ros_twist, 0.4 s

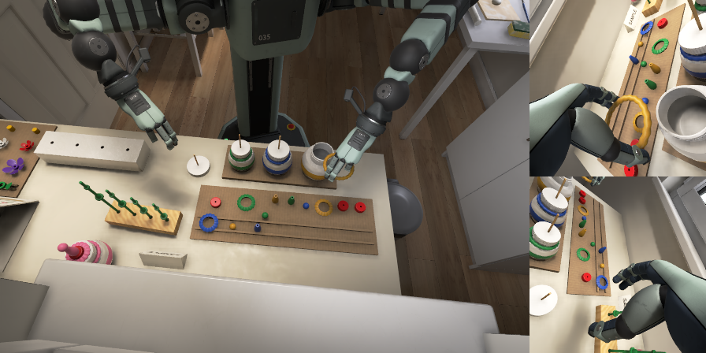R 391 -350 960, 0 0 -100, 86 52 0, 61, tips 12 2 104, 20 76 105, 5 76 105, -8 34 55. L 529 56 885, 2 -1 -100, -60 80 -2, 73, tips 13 2 105, 20 -84 105, 5 -84 105, -8 -36 47. Base. Camera 817 -226 1478, -45 14 -88, 25 97 2

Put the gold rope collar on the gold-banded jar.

right_twist: {linear: {x: -0.001, y: 0.000, z: 0.000}, angular: {x: 0.00, y: 0.00, z: 0.00}}
right_gripper: {position: 0.061}
right_thumb: {thumb_x: 0.000, thumb_y: 0.000, thumb_z: 0.000}
right_index: {index_x: 0.000, index_y: 0.000, index_z: 0.000}
right_middle: {middle_x: 0.000, middle_y: 0.000, middle_z: 0.000}
right_ring: {ring_x: 0.000, ring_y: 0.000, ring_z: 0.000}
left_twist: {linear: {x: -0.149, y: -0.023, z: 0.000}, angular: {x: 0.00, y: -0.01, z: -0.12}}
left_gripper: {position: 0.058}
left_thumb: {thumb_x: 0.000, thumb_y: 0.000, thumb_z: 0.000}
left_index: {index_x: 0.000, index_y: 0.000, index_z: 0.000}
left_middle: {middle_x: 0.000, middle_y: 0.000, middle_z: 0.000}
left_ring: {ring_x: 0.000, ring_y: 0.000, ring_z: 0.000}
cmd_vel: {linear: {x: 0.000, y: 0.000}, angular: {z: 0.000}}
